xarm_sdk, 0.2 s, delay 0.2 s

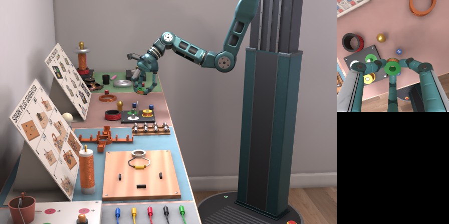R 371 -357 895, 18 -22 -96, -98 6 -20, 33, tips 0 -25 152, 21 12 151, -21 12 152. Base. Camera 1795 1126 1470, -70 -64 -31, -68 73 1
arm.set_servo_cartesian([371.4, -356.9, 894.8, -168.3, -12.1, -96.1])
arm.set_gripper_position(189)
arm.move_thumb(0.0, -25.4, 151.8)
arm.move_index(21.2, 12.2, 151.3)
arm.move_middle(-21.1, 12.2, 151.6)
base.move(0.0, 0.0, 0.0)

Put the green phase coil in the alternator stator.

arm.set_servo_cartesian([417.3, -337.0, 894.6, -176.1, -5.3, -80.5])
arm.set_gripper_position(104)
arm.move_thumb(0.0, -13.8, 147.1)
arm.move_index(7.4, 4.4, 144.5)
arm.move_middle(-6.2, 4.2, 144.7)
base.move(-0.2, 0.0, 0.0)
